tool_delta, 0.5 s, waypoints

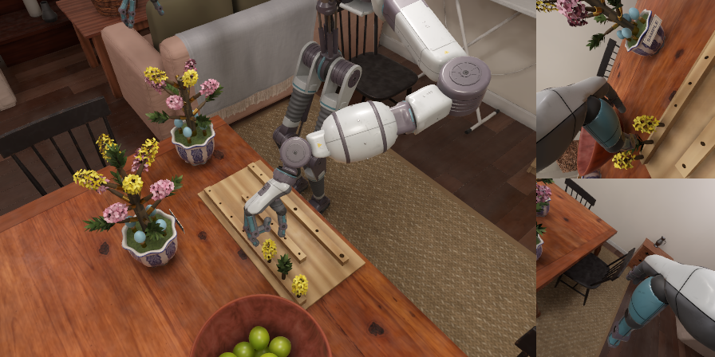R -495 752 1497, 0 100 0, -75 0 -66, 119, tips 21 -14 152, 30 130 154, 6 130 155. L -9 932 590, 18 87 -46, 93 1 37, 35, tips 22 -20 153, 22 -97 155, 9 -54 92. Base. Camera 1866, -1 76 65, 100 1 0

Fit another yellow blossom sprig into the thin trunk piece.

R500500500 L528500546499499500501t500500500i500500499m500500499 B500500500
